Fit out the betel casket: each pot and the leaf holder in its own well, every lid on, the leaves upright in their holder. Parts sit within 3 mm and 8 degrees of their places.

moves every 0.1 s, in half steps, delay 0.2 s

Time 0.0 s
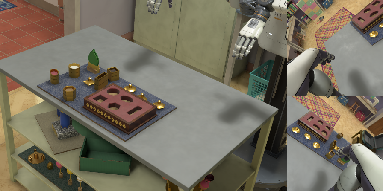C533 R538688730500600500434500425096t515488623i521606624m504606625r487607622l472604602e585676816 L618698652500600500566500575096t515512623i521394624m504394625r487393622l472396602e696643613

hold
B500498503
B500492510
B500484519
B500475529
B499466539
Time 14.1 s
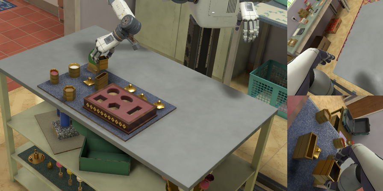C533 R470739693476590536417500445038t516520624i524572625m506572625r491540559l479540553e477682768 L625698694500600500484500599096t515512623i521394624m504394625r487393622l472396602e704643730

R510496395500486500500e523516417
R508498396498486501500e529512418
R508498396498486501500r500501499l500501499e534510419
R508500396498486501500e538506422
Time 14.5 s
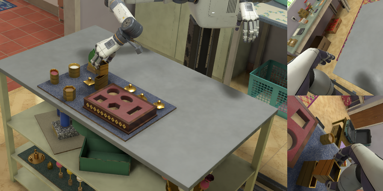C533 R472736672473590535422501437038t516520624i524572625m506572625r490542557l478541552e481686751 L625698693500600500484500599096t515512623i521394624m504394625r487393622l472396602e704643730

R507502394498486501500
R506506400498486501500
R506516419498488501500
R504524439498490501500
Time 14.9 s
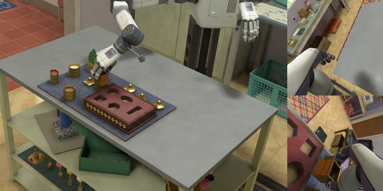C533 R473736650469590532429501430038t516520624i524572625m506572626r490542556l478542551e489688734 L625698693500600500484500599096t515512623i521394624m504394625r487393622l472396602e704643730

R502528466
R500524486497496499500
R500514496
hold
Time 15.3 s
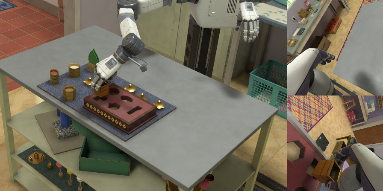C533 R474740636467590530434500425038t516520624i524572625m506572626r490542556l478542551e497690723 L625698693500600500484500599096t515512623i521394624m504394625r487393622l472396602e704643730

R501500502500500500500
hold
R498500501
R496506498501496502500
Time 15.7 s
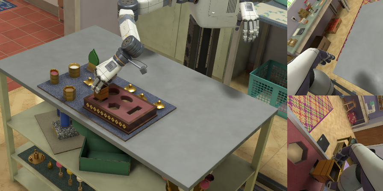C533 R474742635467590529435500424038t516520624i524572625m506572626r490542556l478542551e497691723 L625698693500600500484500599096t515512623i521394624m504394625r487393622l472396602e704643730

R496512498502494503500
R499518498501494502500
R500518500
R498520501
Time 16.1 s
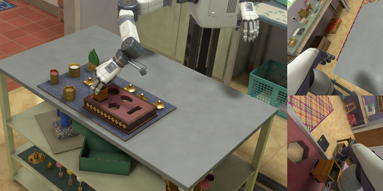C533 R473744635465589529437500422038t516520624i524572625m506572626r490542556l478542551e497691723 L625698693500600500484500599096t515512623i521394624m504394625r487393622l472396602e704643730

R500522500
R500520500
R500516500
R500510500
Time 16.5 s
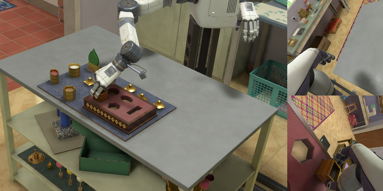C533 R473748635465589528438500422038t516520624i524572625m506572626r490542556l478542551e497693723 L625698693500600500484500599096t515512623i521394624m504394625r487393622l472396602e704643730

R502506499
hold
hold
R500502500t500516497i500492498m499491497r500501500
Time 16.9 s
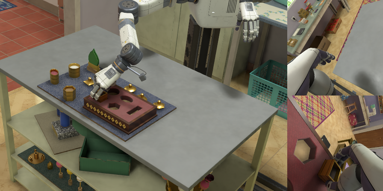C533 R473750635465589528437500422037t515520624i524572625m506572625r490542556l478542551e498694723 L625698693500600500484500599096t515512623i521394624m504394625r487393622l472396602e704643730

Rt500507499i500496499m500496499
R500498500t500499500i500501500m500501500r500499500
R500490500t500498500i500503500m500503500r500499500
R498472501t500496500i500505500m500505500
R490456504496502498500t500488500i500513500m500514500r500499502l500499501
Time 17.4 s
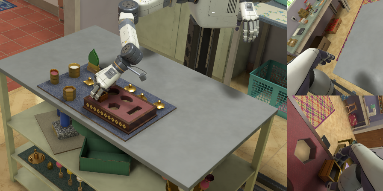C533 R473750635465589528437500422040t515518624i524573625m506573626r490542556l478542551e498694723 L625698693500600500484500599096t515512623i521394624m504394625r487393622l472396602e704643730

R461458517488508489500t500488500r500499506l501498505
R429472533481512481500t500493500m500508500r500499506l501497505
R406488542479514478500l501498505
R404498543478514476500r500500502l500500503
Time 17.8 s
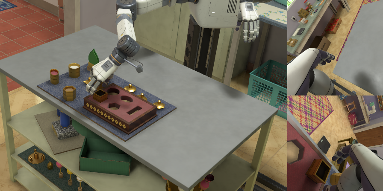C533 R468742637470592524435499424064t515507624i524586625m506586626r490541560l478541554e495692726 L625698693500600500484500599096t515512623i521394624m504394625r487393622l472396602e704643730

R403502542476516477500r500500502l500500503
R410506540477514479500r500500502
R424518533481512481500r500500502
R442528527483510485500r500500502
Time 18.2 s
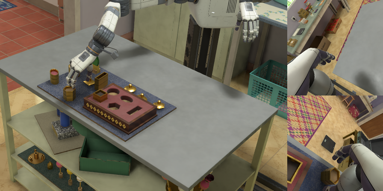C533 R449742646488599511427499432065t515507624i524587625m506587626r490541563l478539558e487690738 L625698693500600500484500599096t515512623i521394624m504394625r487393622l472396602e704643730

R466532514488508489500
R484526508494506494500
R498516501496502498500
hold
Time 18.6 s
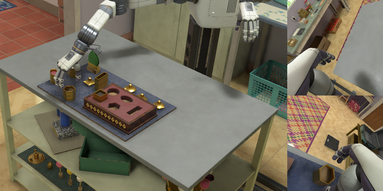C533 R439748650500600501422500437065t515507624i524587625m506587626r490541566l479539559e484691744 L625698693500600500484500599096t515512623i521394624m504394625r487393622l472396602e704643730

hold
hold
R500514500500498500500t500505500i500495500m500495500e500496496
R502528499
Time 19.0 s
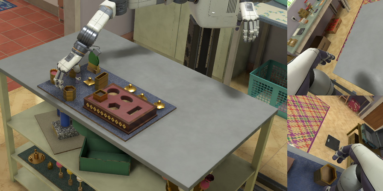C533 R439749650500600500422500437065t515507624i524587625m506587626r490541566l479539559e484691744 L625698693500600500484500599096t515512623i521394624m504394625r487393622l472396602e704643730

R502530499500498500500t500505500i500495500m500495500
R500528500t500504500i500495500m500495500
R500520500t500504500i500495500m500495500
R500512500t500504500i500495500m500494500
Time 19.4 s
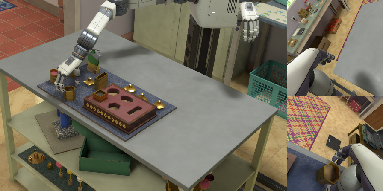C533 R439754650500600500423500436055t515512624i524581625m506581626r490541566l479539559e484691744 L625698693500600500484500599096t515512623i521394624m504394625r487393622l472396602e704643730

R500506500t500504500i500495500m500494500
Rt500504500i500495500m500494500
Rt500499500i500495500m500499500
Rt500504500i500499500m500498499
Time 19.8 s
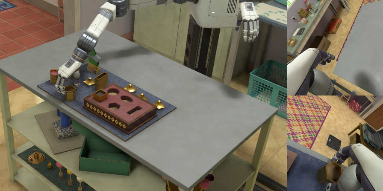C533 R439756650500600500423500436045t515515624i524575625m506575626r490541566l479539559e485692743 L625698693500600500484500599096t515512623i521394624m504394625r487393622l472396602e704643730

R500500500t501512498i499497499m500495498r500500498l500500499
Rt501519497i499495499m500492498r500500497l501500497
R500494500t501518497i499493499m500492498
R500478500t501518497i499491499m500490498r500500497
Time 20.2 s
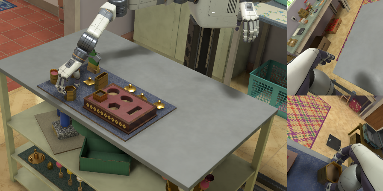C533 R439756650500600500423500436043t515516624i524574625m506574625r490541565l478539559e485692743 L625698693500600500484500599096t515512623i521394624m504394625r487393622l472396602e704643730

R503458498500498500500m500490497r500500497l500500498
R520432490500496500500l500500498
R538416478500494500500r500500497l500501498
R560422467500492500500
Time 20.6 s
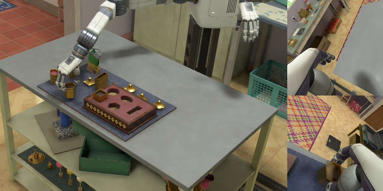C533 R439751650500600500424500436042t515517624i523574626m507573626r490541561l479539555e484691744 L625698693500600500484500599096t515512623i521394624m504394625r487393622l472396602e704643730

R577440457500492500500r500501497l500501498
R589460449500492500500
R594474446500492500500
R595484448500492500500r499501498l500501498
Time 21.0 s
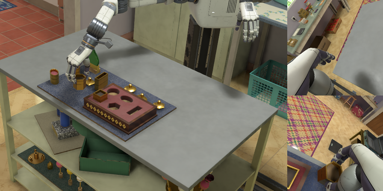C533 R453736642500600499427499432042t515517624i523574626m507573625r490541558l479540553e484688743 L625698693500600500484500599096t515512623i521394624m504394625r487393622l472396602e704643730

R596492447500492500500e526498458
R596500447502492499500
R593508449502492499500
R578526458500494500500
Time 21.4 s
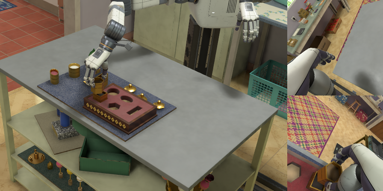C533 R470733632500600500431499428042t515517624i523574626m507573625r490542556l478541551e489689734 L625698693500600500484500599096t515512623i521394624m504394625r487393622l472396602e704643730

R556538469500496500500
R532538483500496500500
R512530493
R504516500
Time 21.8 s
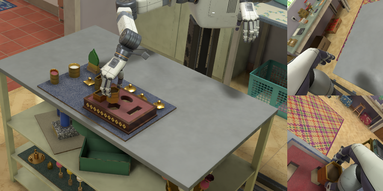C533 R487738623500600500434500425042t515517624i523574626m507573625r490542556l478542551e495691725 L625698693500600500484500599096t515512623i521394624m504394625r487393622l472396602e704643730

hold
hold
hold
R497506499497498499500
R494512499496496498500
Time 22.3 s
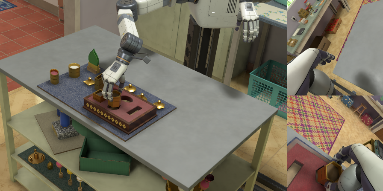C533 R489742622500600500435500424042t515517624i523574626m507573625r490542556l478542551e496692725 L625698693500600500484500599096t515512623i521394624m504394625r487393622l472396602e704643730

R496516500
R500516500
R502520499
R502522499
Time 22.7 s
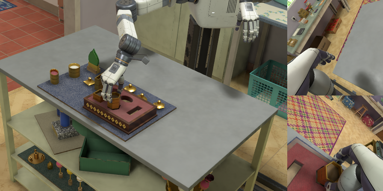C533 R488744622501600498436499423042t515517624i523574626m507573625r490542556l478542551e496693726 L625698693500600500484500599096t515512623i521394624m504394625r487393622l472396602e704643730

R500522500
R498518501
R500512500
R500506500
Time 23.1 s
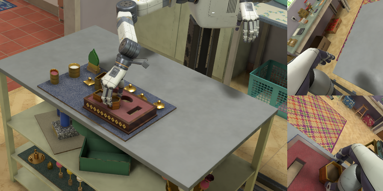C533 R488749622501600498436499423042t515517624i523574626m507573625r490542556l478542551e496695725 L625698693500600500484500599096t515512623i521394624m504394625r487393622l472396602e704643730

hold
hold
hold
Rt500509499i500496499m500495499
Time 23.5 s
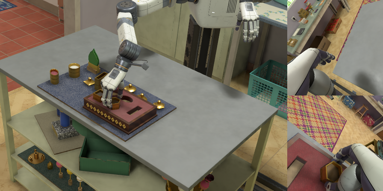C533 R488750622501600498436499423042t515517624i524574626m507573625r490542556l478542551e496695725 L625698693500600500484500599096t515512623i521394624m504394625r487393622l472396602e704643730

R500500500t500501500i500500501m500500501
R500498500t500498500i500502500m500502500
R500490500t500496500i500504500m500504500
R497470502t500493500i500509499m500509499r500499502l500499501
R489450509500502500500r500499506l501497503
R462458533500508500500t500498500i500504500m500505500r500499505l501498505e474478530
R435478558500512500500e460476549
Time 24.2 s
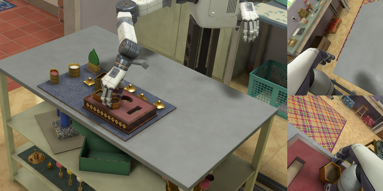C533 R488748622501600498436499423051t515512625i524579626m507578626r490542556l478541551e496694726 L625698693500600500484500599096t515512623i521394624m504394625r487393622l472396602e704643730

R414492573500516500500r500500502l500500502
R411498577502516499500t500501500r500500502l500500502
R413500576502516499500r500500502
R416500574500516500500r500500502
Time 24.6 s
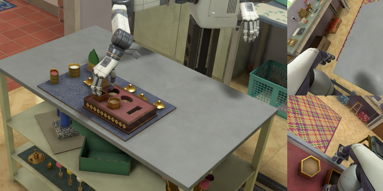C533 R476742633500600498430499428058t515510625i524583626m507583626r490541562l479539556e489690735 L625698693500600500484500599096t515512623i521394624m504394625r487393622l472396602e704643730

R415500575501516502500r500500502l500500502
R415500575503516501500r500500502
R413500576502516499500
R413500576500516500500l501500501
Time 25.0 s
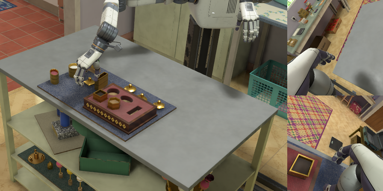C533 R458742648500600499422499437058t515510625i524583626m507583626r490541564l478539558e482688748 L625698693500600500484500599096t515512623i521394624m504394625r487393622l472396602e704643730

R413498576500514500500r500499501
R415498575500514500500
R414502573500516500500
R417506571501516502500
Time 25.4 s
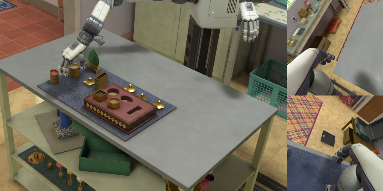C533 R440742664500600499416500446058t515510625i524583626m507583626r490541566l479539559e478685759 L625698693500600500484500599096t515512623i521394624m504394625r487393622l472396602e704643730

R428518562501514502500
R444528549500512500500
R464532530500508500500
R483530515501506502500
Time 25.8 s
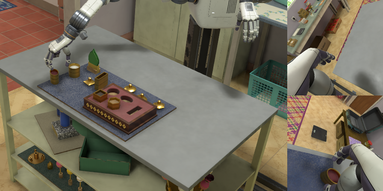C533 R422743679500600500410500456058t515510625i524583626m507583626r490540566l479539559e477682766 L625698693500600500484500599096t515512623i521394624m504394625r487393622l472396602e704643730

R497518502
R500506500
hold
hold
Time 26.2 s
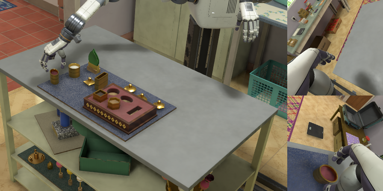C533 R418749683500600500408500460058t515510625i524583626m507583626r490540566l479539559e477683766 L625698693500600500484500599096t515512623i521394624m504394625r487393622l472396602e704643730

R497516499502506499500t500505500i500495500m500495500
R497530499502510499500
R499532498500508500500i500495500m500495500
R499526498t500504500i500495500m500494500
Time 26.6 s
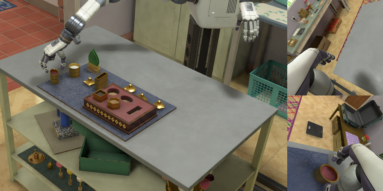C533 R417750683500600500408500461056t515511625i524582626m507582626r490540566l479539559e477683765 L625698693500600500484500599096t515512623i521394624m504394625r487393622l472396602e704643730

R498518501t500504500i500494500m500494500
R500512500t500504500i500494500m500494500
R500506500t500504500i500494500m500494500
Rt500504500i500494500m500494500
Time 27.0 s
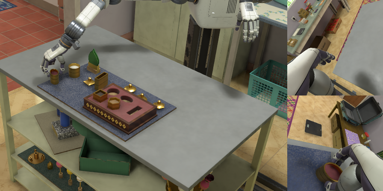C533 R417756683500600500407500464041t515518625i524573626m507574626r490540566l479539559e478684763 L625698693500600500484500599096t515512623i521394624m504394625r487393622l472396602e704643730

Rt500501500i500494500m500494500
Rt500505499i500498499m500498499
Rt501512498i499496499m499496498r500501498l500501498
Rt501520496i499494498m499494497r500500497l500500497
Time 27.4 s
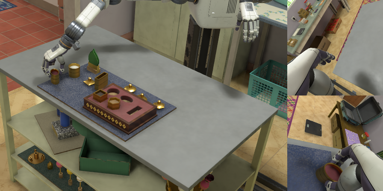C533 R417756683500600500407500464036t515518625i524568626m507568626r490540566l479539559e478685763 L625698693500600500484500599096t515512623i521394624m504394625r487393622l472396602e704643730

R500494500i499492498r500500497l501500497
R502478499t501519496i499490498m500491497r500500497l501500498
R505458497500498500500r500500497l501501498
R525440487500492500500r500500497l500500498
R548430475500486500500r500500497l500500498
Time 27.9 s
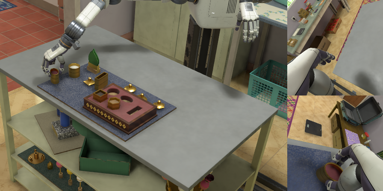C533 R417756683500600500407500464034t515521624i524569626m506569625r490540563l479539556e478684763 L625698693500600500484500599096t515512623i521394624m504394625r487393622l472396602e704643730

R571440463500484500500
R585458454500484500500r500501497l500501498
R593478449500486500500
R595488448502486499500
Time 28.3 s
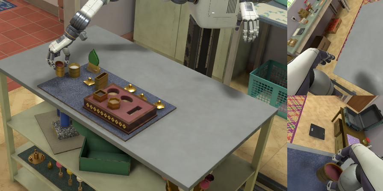C533 R426742678499600500410500457033t515520624i524568626m506569625r490540559l479540554e477682767 L625698693500600500484500599096t515512623i521394624m504394625r487393622l472396602e704643730

R595496448501484497500t502519496r500501499l500501499
R596498447499484498500
R597500448500484500500
R596500449500484500500r499501499l500501499
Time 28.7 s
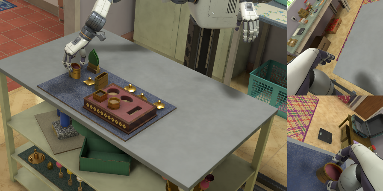C533 R443739669499600500414500449033t515520624i524568626m506569625r490541557l479541552e478683763 L625698693500600500484500599096t515512623i521394624m504394625r487393622l472396602e704643730

R595500448500484500500
R596500447500484500500e512510452
R595500448500486500500e516508450
R595498448499486498500e519508448
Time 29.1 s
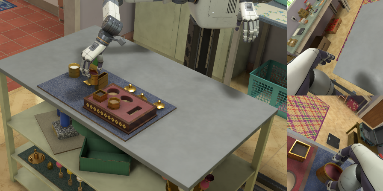C533 R466739657499600500422499438033t515520624i524568626m506569625r490542556l478542551e479686756 L625698693500600500484500599096t515512623i521394624m504394625r487393622l472396602e704643730

R596500449502484499500
R593500449500484500500
R581502456500488500500
R568504465500490500500
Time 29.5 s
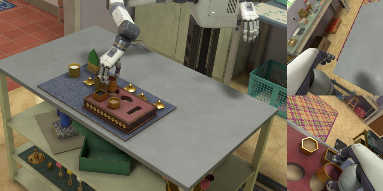C533 R486739646500600500429500430033t515520624i524568626m506569625r490542556l478542551e483688745 L625698693500600500484500599096t515512623i521394624m504394625r487393622l472396602e704643730

R544512477500492500500
R521518489
R507514496499498498500
hold
